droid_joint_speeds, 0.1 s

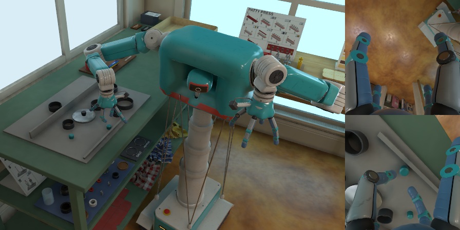R joints 34 63 -37 125 73 -100 49, 353 -308 71, -2 0 -100, 99 16 -2, 32, tips 0 -23 123, 93 0 112, 0 23 123, -94 0 111. L joints 88 80 -53 97 -72 113 -47, 423 370 367, 1 0 -100, 1 -100 0, 126, tips 0 73 123, 73 0 123, 0 -73 123, -73 0 123. Torso joints 475. Base. Camera 1253 563 987, -70 -41 -58, -55 83 7

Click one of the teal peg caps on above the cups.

[-0.02, 0.01, 0.00, 0.09, -0.08, 0.02, 0.01, 0.75, 0.000, 0.000, 0.000, 0.000, 0.000, 0.000, 0.000, 0.000, 0.000, 0.000, 0.000, 0.000, 0.00, 0.00, 0.00, 0.00, 0.00, 0.00, 0.00, 0.00, 0.000, 0.000, 0.000, 0.000, 0.000, 0.000, 0.000, 0.000, 0.000, 0.000, 0.000, 0.000, 0.000, 0.000, 0.000, 0.00]
